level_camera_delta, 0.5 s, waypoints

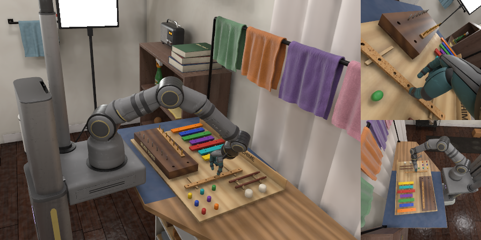R 176 776 1132, 0 100 0, -49 0 87, 16, tips 12 20 104, 13 60 106, 5 36 62. Base. Camera 838, 2 44 90, 100 -4 0

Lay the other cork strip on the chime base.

R499534500500501499499t500500500i500501500m500500500 B500500500
